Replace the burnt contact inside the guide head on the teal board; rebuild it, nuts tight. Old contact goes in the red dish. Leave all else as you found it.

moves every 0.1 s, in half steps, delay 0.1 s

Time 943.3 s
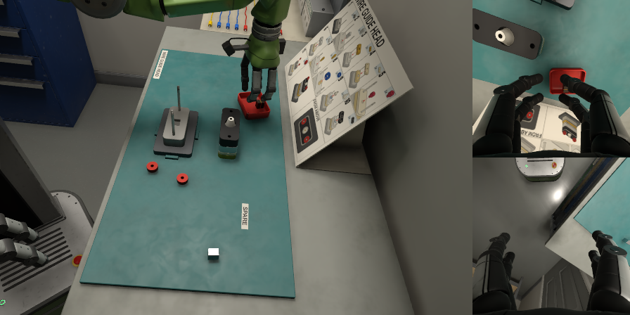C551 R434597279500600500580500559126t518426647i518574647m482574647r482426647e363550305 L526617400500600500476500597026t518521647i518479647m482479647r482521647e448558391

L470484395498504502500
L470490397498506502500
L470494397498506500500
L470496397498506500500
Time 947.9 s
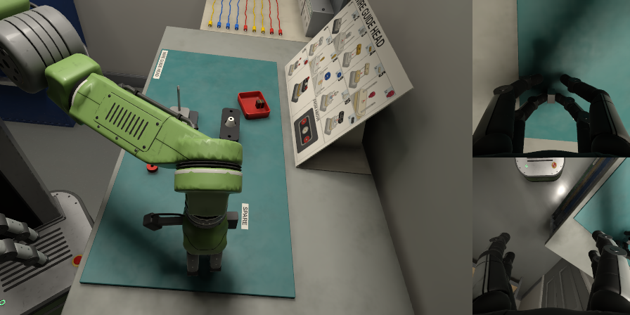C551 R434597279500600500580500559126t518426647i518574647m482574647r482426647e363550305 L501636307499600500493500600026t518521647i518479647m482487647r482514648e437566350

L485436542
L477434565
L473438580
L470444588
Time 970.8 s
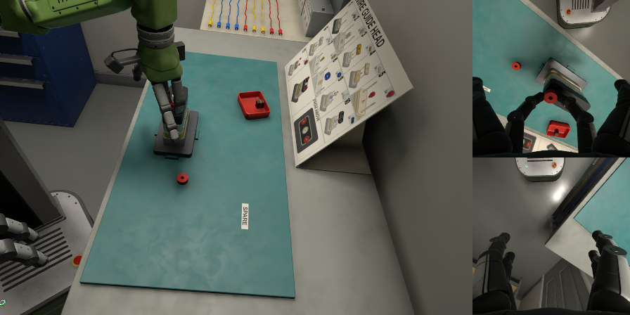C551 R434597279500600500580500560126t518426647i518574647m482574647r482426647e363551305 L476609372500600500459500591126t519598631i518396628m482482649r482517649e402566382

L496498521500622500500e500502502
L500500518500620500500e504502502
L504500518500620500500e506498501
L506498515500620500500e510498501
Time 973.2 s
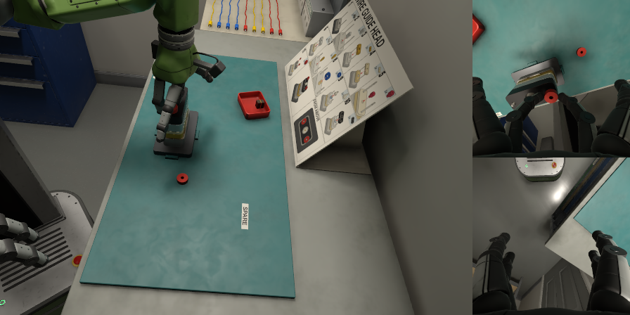C551 R434597279500600500580500560126t518426647i518574647m482574647r482426647e363552305 L484609373499600500460500408126t519598631i518396628m482478649r482520650e409561381

Lm500500499r500501499
Lm500502498r500500498
Lm500502498r500500498
hold
Lr500501499
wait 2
L499494506500460500500
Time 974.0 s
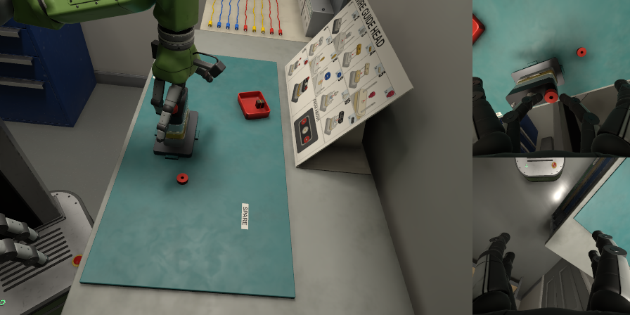C551 R434597279500600500580500560126t518426647i518574647m482574647r482426647e364552305 L484609373499600500460500408126t519598631i518396628m482478647r482522647e409561381

L499490512500418500500
L498490518500392498500
L494496519500384500500
L490498517500382500500
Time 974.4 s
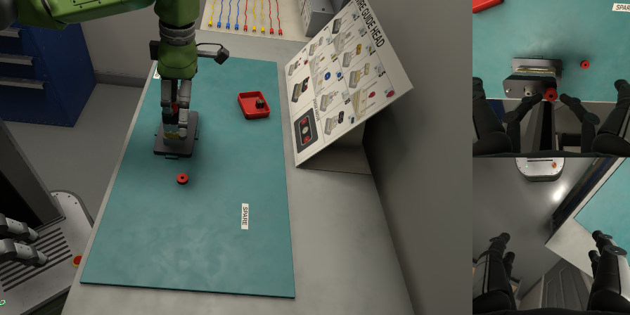C551 R434597279500600500580500560126t518426647i518574647m482574647r482426647e364552305 L484608375500600500508500400126t519598631i518396628m482478647r482523647e409563382

L488498516502380500500
Re502502500 L484498514502380502500e494512503
Re502504500 L481500510500380502500e490500501
L479500507500380500500e484498502
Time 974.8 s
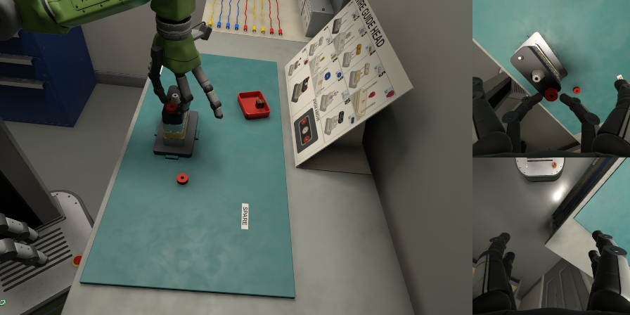C551 R434597279500600500580500560126t518426647i518574647m482574647r482426647e364552305 L482608378500600500582500442126t519598631i518396628m482478647r482523647e408567382

Re502502500 L480498502500380500500e484500500
Re502504500 L479498496500380502500e486500500
L479500492500380502500e488500499
L483498490502382500500e488500497
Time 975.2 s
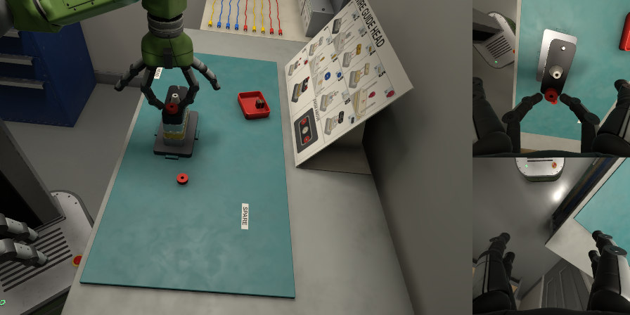C551 R434597279500600500580500559126t518426647i518574647m482574647r482426647e364553305 L478608379500600499596501527126t519598631i518396628m482478647r482523647e404567383

L484500488500380500500e490500499
L486500485500380500500e494500499
L490498483500380502500e498500498
L494498483500380502500e504500498
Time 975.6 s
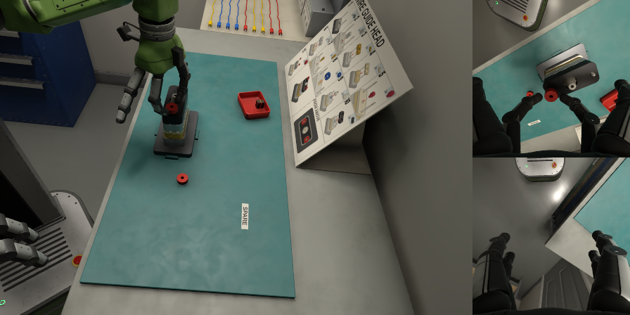C551 R434597279500600500580500559126t518426647i518574647m482574647r482426647e364553305 L476608376500600500541500591126t519598631i518396628m482478647r482523647e402567382

L498498482500380500500e506500497
L502500484500380500500e508500497
L506498485500380500500e512500497
L509498487500380500500e516502496
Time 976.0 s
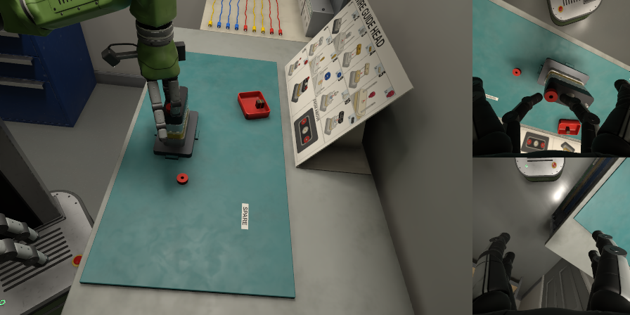C551 R434597279500600500580500560126t518426647i518574647m482574647r482426647e364553305 L476608372499600500456499590126t519598631i518396628m482478647r482523647e402567382

L513498490500380500500e518502496
L515500492500380498500e518504496
L516502496500382498500e518506498
Re496478500 L512504501500388500500e518514498
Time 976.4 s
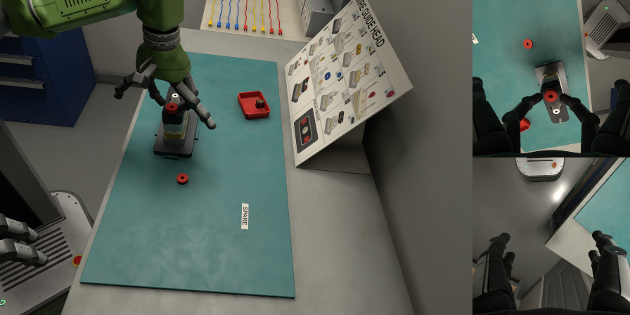C551 R434597279500600500580500560126t518426647i518574647m482574647r482426647e364554305 L479609370499600500403499524126t519598631i518396628m482478647r482523647e406567381

L511504505500402500500e516516498
L506502503500440498500
L500502502500478498500
hold
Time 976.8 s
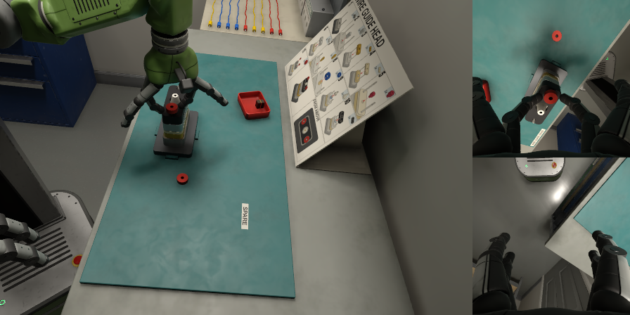C551 R434597279499600500580500560126t518426647i518574647m482574647r482426647e363551305 L482610370499600500409499458126t519598631i518396628m482478647r482523647e409570381

hold
Lm500509499r500492499
Lm500511499r500489500
Lr500490500
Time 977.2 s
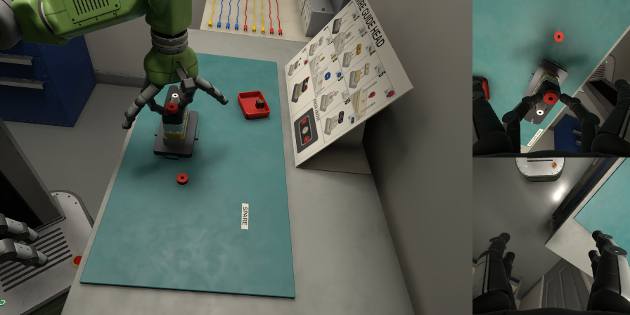C551 R434597279500600500580500560126t518426647i518574647m482574647r482426647e363551305 L482610370500600500410500457126t519598631i518396628m482479647r482521647e409570381

Lm500511499r500489499
Lm500511499r500488498
Lm500512498r500487497
Lm500513497
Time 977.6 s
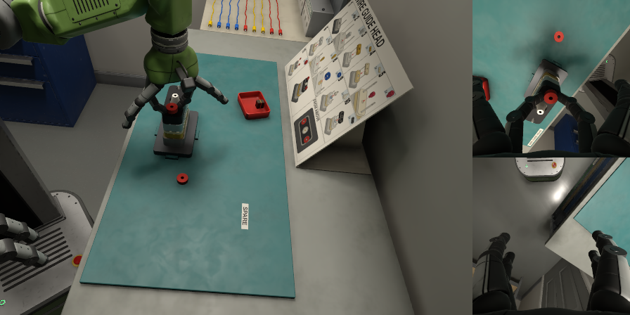C551 R434597279500600500580500560126t518426647i518574647m482574647r482426647e363551305 L482610370500600500410500457126t519598631i518396628m482482649r482517649e409570381

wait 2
L490502499500540500500
L484502498500582500500
L480502498500608500500
L478500503498618500500
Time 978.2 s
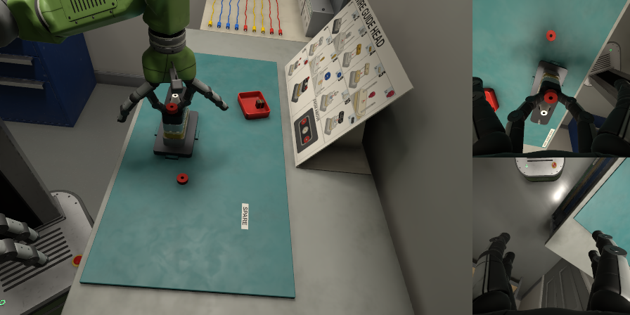C551 R434597279500600500580500560126t518426647i518574647m482574647r482426647e363551305 L480610370500600500401500483126t519598631i518396628m482482650r482517649e407569381

L479500507498620500500
L479502510500622500500
L481502512500622500500
L486502516500622502500e490494503
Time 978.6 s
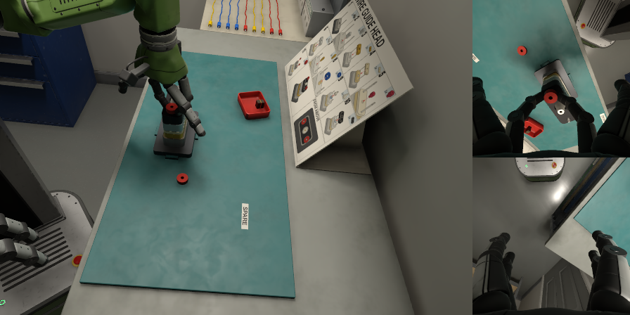C551 R434597279500600500580500560126t518426647i518574647m482574647r482426647e363551305 L477609371500600500423500564126t519598631i518396628m482482650r482517649e402565382

L488502518500620502500e496502502
L492502519500620500500e498504502
L496502519500622500500e500500502
L500502518500622500500e504500502
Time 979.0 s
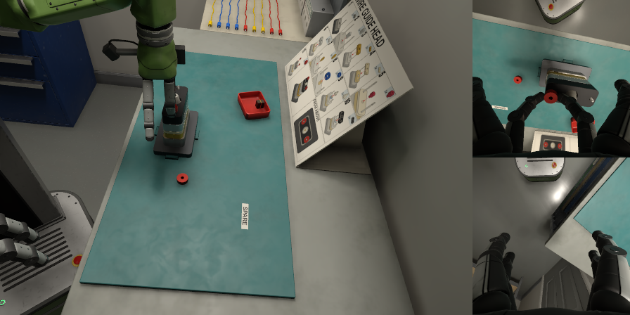C551 R434597279500600500580500560126t518426647i518574647m482574647r482426647e363551305 L475610374500600500500500600126t519598631i518396628m482482650r482517649e400565382

L504502518500622500500e510498501
L508502515500622500500e514498500
L512502513500622500500e516500500
L513502509500622500500e518498500
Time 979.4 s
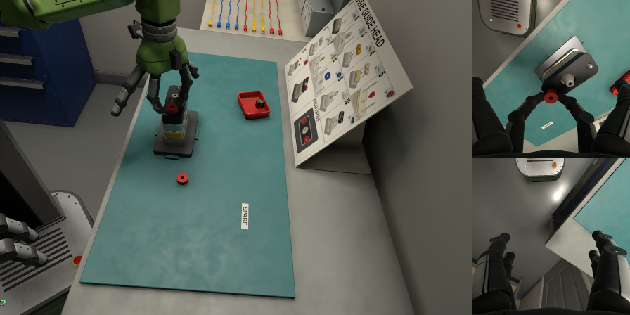C551 R434597279500600500580500560126t518426647i518574647m482574647r482426647e363551305 L477610378500600499577501563126t519598631i518396628m482482650r482518649e402564383

L515502504502622500500e518498500
L514502500502622500500e518500498
L514502496500622500500e518498498
L513502492500622500500e516498498
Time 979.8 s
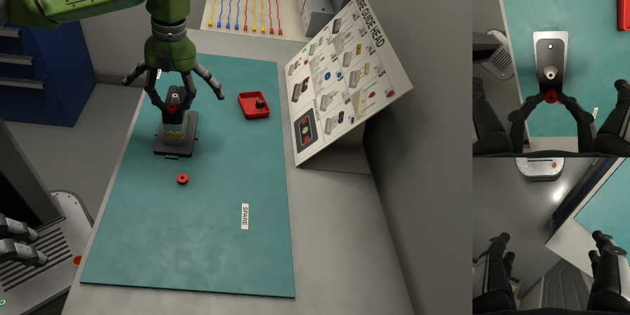C551 R434597279500600500580500560126t518426647i518574647m482574647r482426647e363551305 L481610379499600500598501481126t519598631i518396628m482483650r482518649e406563383

L511502491500620498500e514498496
L509502487500622498500e510500497
L504500483500622498500e508500497
L500502482500620500500e505500495
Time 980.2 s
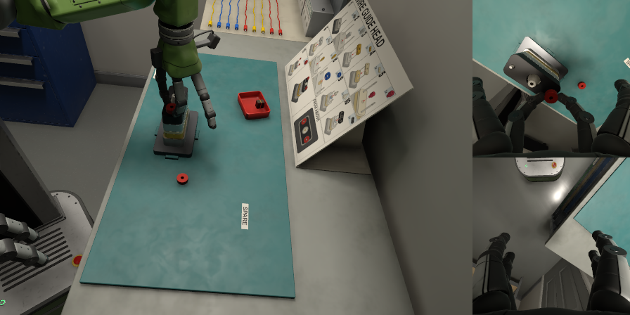C551 R434597279500600500580500560126t518426647i518574647m482574647r482426647e363551305 L484610376499600500548500412126t519598631i518396628m482483650r482518649e408563382

L498502482498614500500e502500496
L494502485498600500500e500502498
L493502493500560498500e498502498
L496500496500522498500
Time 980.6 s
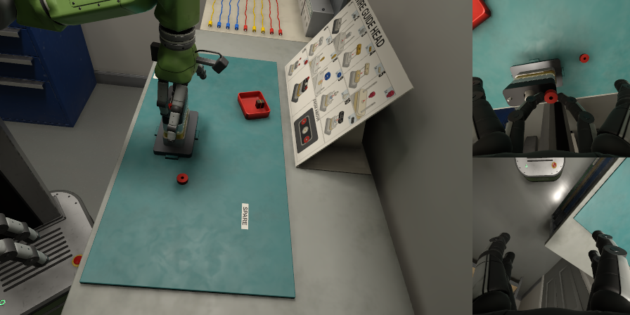C551 R434597279500600500580500560126t518426647i518574647m482574647r482426647e363551305 L484610373499600500469500405126t519598631i518396628m482483650r482518649e409562381

L496500500
hold
Lm500495500r500504500
L496502500500500500500m500492500r500507500
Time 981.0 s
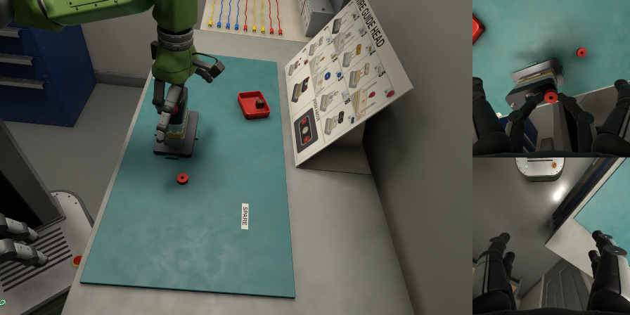C551 R434597279500600500580500559126t518426647i518574647m482574647r482426647e363551305 L484610372500600500460500408126t519598631i518396628m482482650r482518649e409562381

Lm500490500r500510500
Lm500495500r500505500
Lm500501498r500500498
Lr500497498
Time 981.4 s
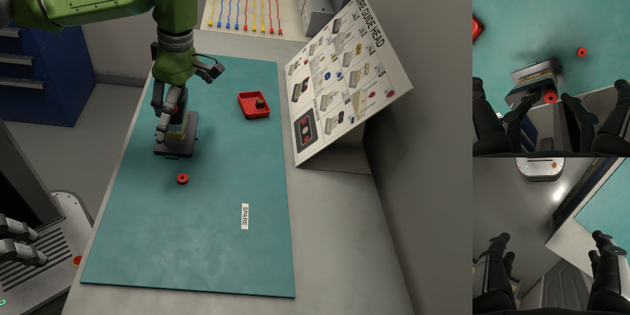C551 R434597279500600500580500560126t518426647i518574647m482574647r482426647e363551305 L484610372500600500460500408126t519598631i518396628m482474650r482526649e408562381

hold
Lm500501499r500499499
hold
Lm500500499
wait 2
L499494506500460500500
L500488514500418500500
L500490518500394500500
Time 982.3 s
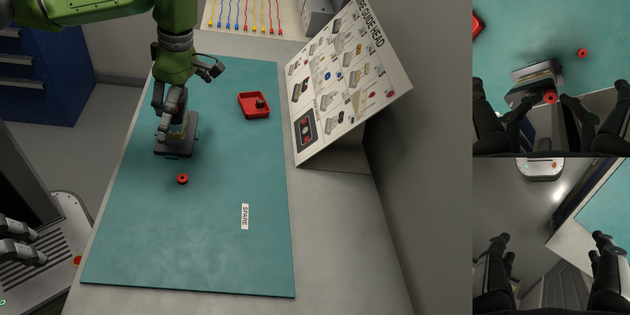C551 R434597279500600500580500560126t518426647i518574647m482574647r482426647e363551305 L484610373500600500470500405126t519598631i518396628m482477647r482523647e409563381

L494494519500384500500
L490496517500380500500
L488498516500380500500
Re502502500 L483498512500380502500e492506503
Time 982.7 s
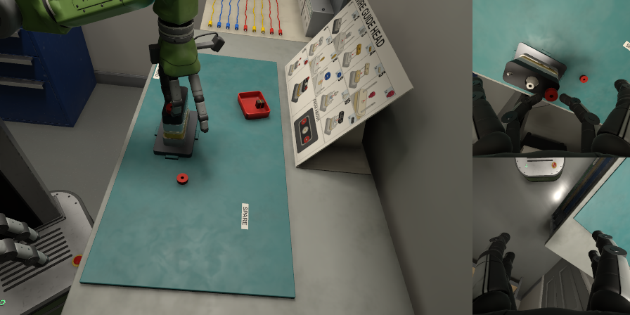C551 R434597279500600500580500560126t518426647i518574647m482574647r482426647e363551305 L483609377500600499550500413126t519598631i518396628m482477647r482523647e409566382

L481498508500380502500e490498501
L481498506502382502500e488498501
L478498503502382500500e486502502
Re502502500 L478498499500380500500e482498500
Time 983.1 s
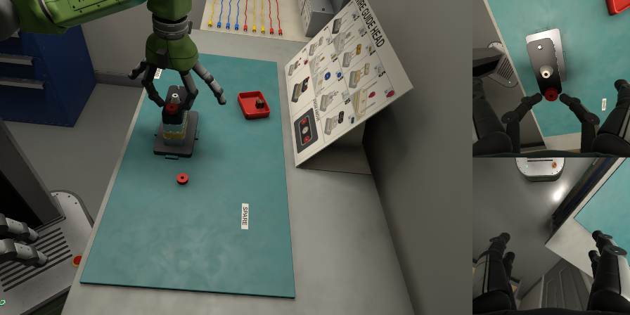C551 R434597279500600500580500560126t518426647i518574647m482574647r482426647e363551305 L480609379499600500598500483126t519598631i518396628m482477647r482523647e407568383

Re502504500 L479498494500380500500e486496500
Re500492500 L483498490500380502500
L484500488500380502500
L488500485500380500500
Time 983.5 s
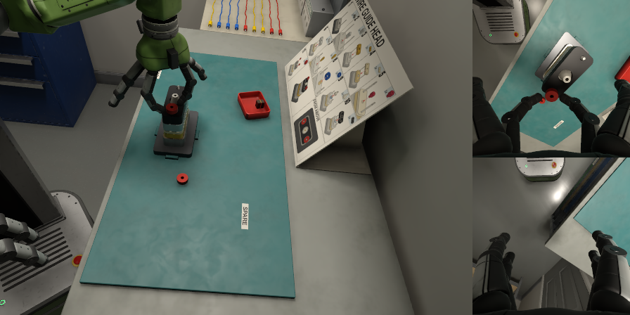C551 R434597279500600500580500560126t518426647i518574647m482574647r482426647e363551305 L476608377500600500576500565126t519598631i518396628m482477647r482523647e403568383

L490500483500380500500
L494498483500380500500
L498498482500380502500
L504498481500380502500
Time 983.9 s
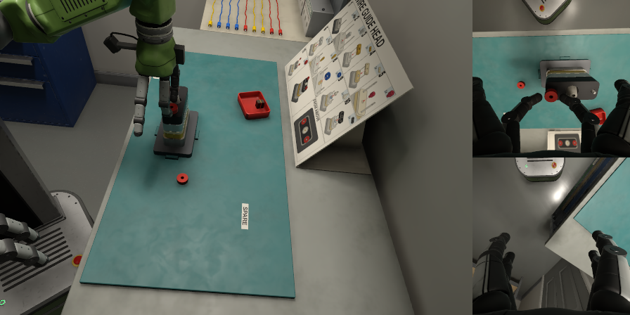C551 R434597279500600500580500559126t518426647i518574647m482574647r482426647e363550305 L475609374500600500498500600126t519598631i518396628m482477647r482523647e403573382

L506498485500380500500
L509498487500380500500
L511498491500380500500
L513500492500382500500
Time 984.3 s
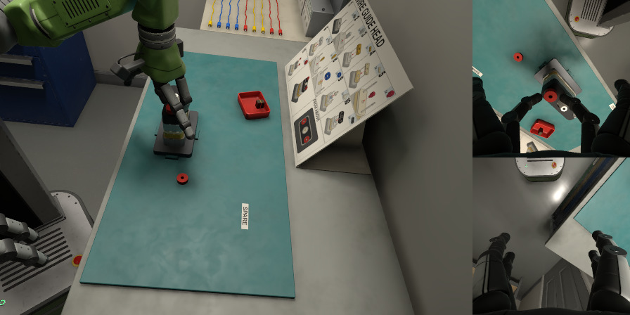C551 R434597279500600500580500560126t518426647i518574647m482574647r482426647e363551305 L477609371499600500422499562126t519598631i518396628m482477647r482523647e406573381

L516502496500382498500
L514504500500388498500
L513506505500402498500
L504504504500440500500
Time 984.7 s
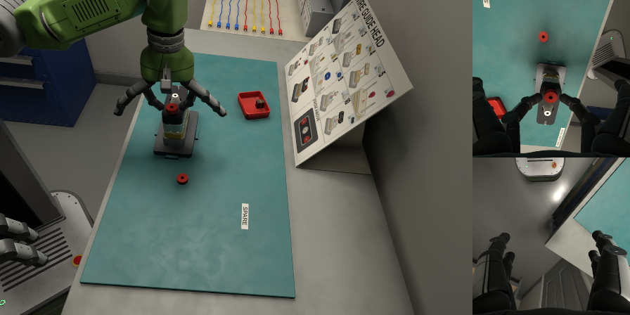C551 R434597279500600500580500560126t518426647i518574647m482574647r482426647e363551305 L480609370499600500402499482126t519598631i518396628m482477647r482523647e409574380

L498500502500478500500
hold
hold
L498496500m500508500r500491500
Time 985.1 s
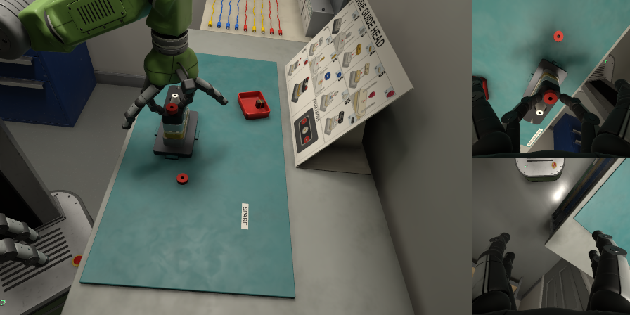C551 R434597279500600500580500560126t518426647i518574647m482574647r482426647e363551305 L481610370499600500410499456126t519598631i518396628m482477647r482523647e410575381

Lm500510500r500489500
L498498500m500510500
Lm500511499r500490498
Lm500512498r500486496
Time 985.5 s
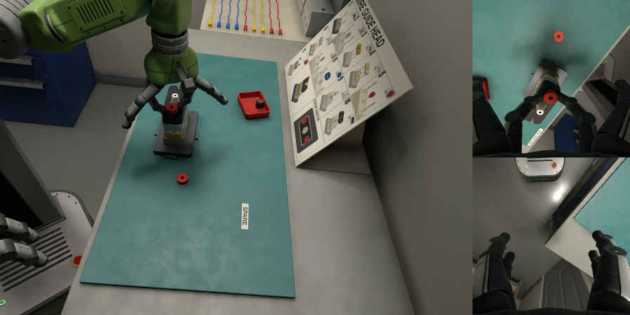C551 R434597279500600500580500560126t518426647i518574647m482574647r482426647e363551305 L482610370499600500410499457126t519598631i518396628m482481648r482518648e411575380

Lm500513497
hold
hold
hold
L490500499500540500500
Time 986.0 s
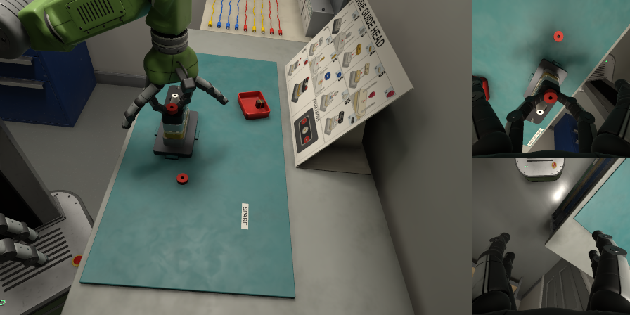C551 R434597279500600500580500560126t518426647i518574647m482574647r482426647e363551305 L482610370499600500410499457126t519598631i518396628m482482649r482517648e411575380

L484500498500582500500
L480500498498608500500
L478500503498616500500
L479500507498620500500
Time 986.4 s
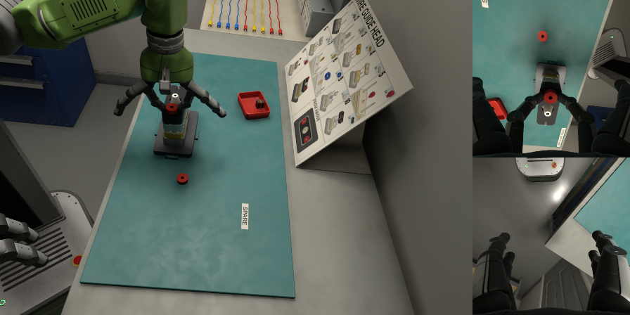C551 R434597279500600500580500560126t518426647i518574647m482574647r482426647e363550305 L479610370499600500400499504126t519598631i518396628m482482649r482517648e408573381

L481502510500620500500
L484502514500620500500
L486500516500620500500
L490500517500620500500
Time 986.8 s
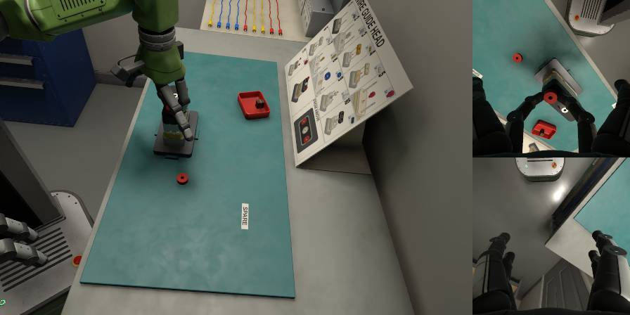C551 R434597279500600500580500560126t518426647i518574647m482574647r482426647e363550305 L476610372500600500439500580126t519598631i518396628m482481649r482517648e403569382

L494500519500620500500
L498500520500620500500
L502500520500620500500
L506502517500620500500e508494501
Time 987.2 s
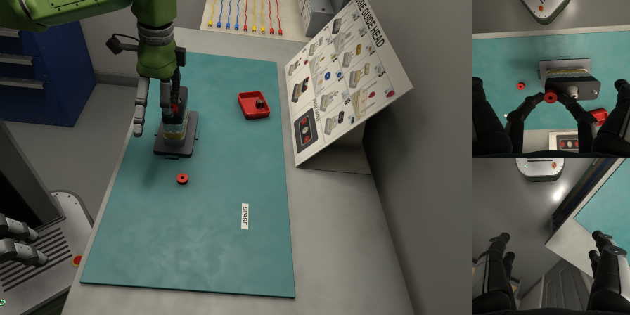C551 R434597279500600500580500560126t518426647i518574647m482574647r482426647e363550305 L475610375500600499523501597126t519598631i518396628m482481649r482517648e401565383

L510502515500620500500e514502500
L511500511500620500500e516500500
L513500509502620498500e516498500
L515500504502620498500e518500500
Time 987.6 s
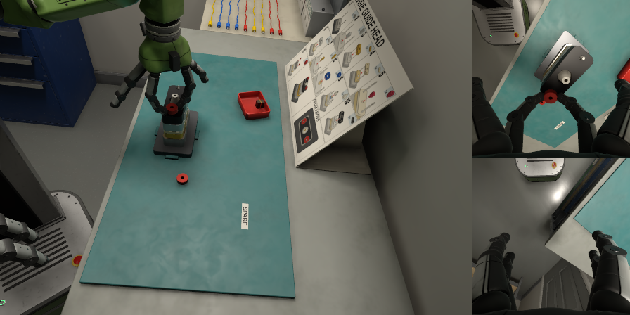C551 R434597279500600500580500560126t518426647i518574647m482574647r482426647e363551305 L478610378499600499590501545126t519598631i518396628m482482649r482517649e403563383

L516500500500620498500e520496498
L516500496500620500500e520498498
L513500492500620498500e516498498
L511500489500620498500e514500496
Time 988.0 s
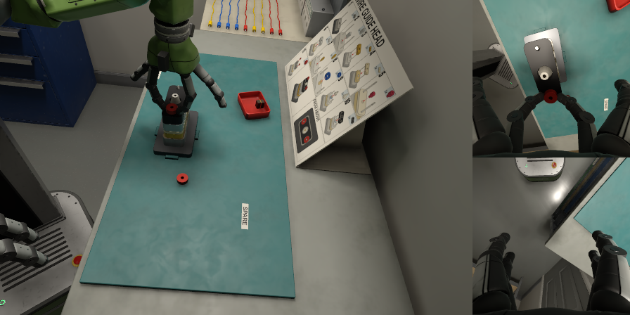C551 R434597279500600500580500559126t518426647i518574647m482574647r482426647e363551305 L482610378499600499591501459126t519598631i518396628m482482649r482517649e407562383

L508500485500620498500e510498497
L504500483500620498500e507500495
L500500482500618498500e505502495
L496500482500612498500e502502496
